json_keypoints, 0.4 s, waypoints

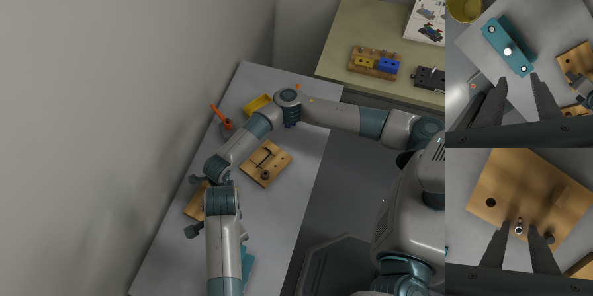R 633 43 46, 0 0 -100, 25 -97 0, 32. L 519 243 320, 0 0 -100, 87 -50 0, 40. Camera 345 535 1370, 24 -46 -86, -93 -37 -6
{"right": {"points": [632.8, 42.7, 166.1, 626.2, 67.9, 46.0, 639.1, 17.3, 46.1]}, "left": {"points": [519.0, 243.0, 440.1, 544.9, 228.1, 320.1, 492.9, 257.8, 320.1]}}

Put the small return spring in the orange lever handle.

{"right": {"points": [632.1, 43.1, 167.8, 628.0, 58.6, 47.8, 635.9, 27.4, 47.8]}, "left": {"points": [519.1, 242.6, 440.1, 545.0, 227.9, 320.1, 493.1, 257.6, 320.1]}}
